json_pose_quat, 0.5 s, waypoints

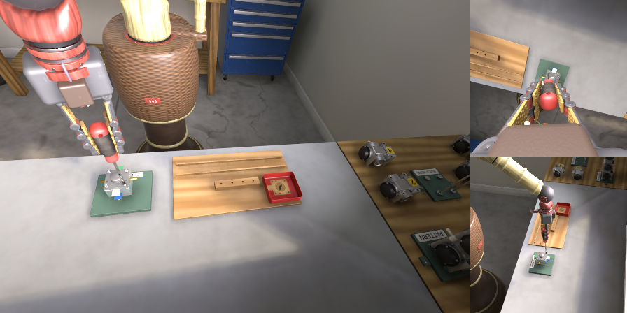R 635 -8 247, -2 -2 -100, 38 -92 1, 30. Camera 952 172 601, -61 17 -77, 12 98 13
{"arm": {"position": [0.635, -0.008, 0.247], "rotation": [0.007, 0.981, 0.194, -0.010], "gripper": 0.030}}

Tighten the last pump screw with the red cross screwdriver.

{"arm": {"position": [0.635, -0.012, 0.246], "rotation": [-0.003, 0.913, -0.407, -0.006], "gripper": 0.022}}
